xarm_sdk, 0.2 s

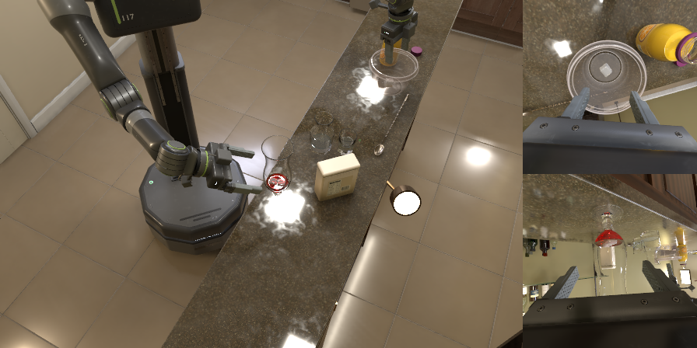R 651 137 1129, 13 88 -47, -99 14 0, 104. L 364 691 1136, 5 13 -99, -40 91 10, 65. Camera 1311 -35 2038, -57 17 -80, 31 95 -2
right.set_servo_cartesian([651.2, 136.6, 1129.0, -179.8, 62.2, -97.9])
right.set_gripper_position(804)
left.set_servo_cartesian([364.1, 691.3, 1136.1, 174.1, 6.0, -156.8])
left.set_gripper_position(504)

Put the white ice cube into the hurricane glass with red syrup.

right.set_servo_cartesian([651.4, 136.4, 1129.2, -179.7, 62.2, -97.9])
left.set_servo_cartesian([362.9, 693.0, 1136.1, 174.2, 5.8, -156.3])
left.set_gripper_position(473)
